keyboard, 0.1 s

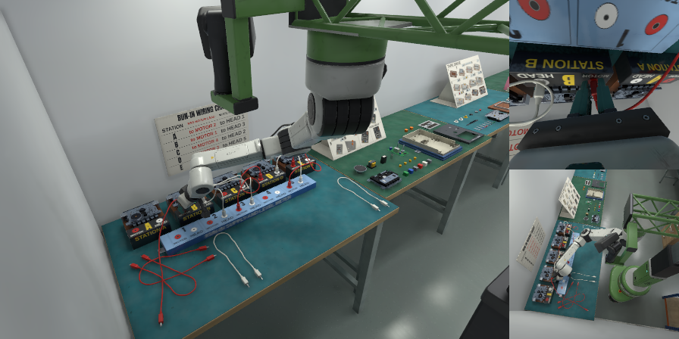R -316 731 903, -49 79 37, -61 0 -80, 16. Base. Camera 812, -3 53 85, 100 5 0

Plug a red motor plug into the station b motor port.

> a1 f1 z10
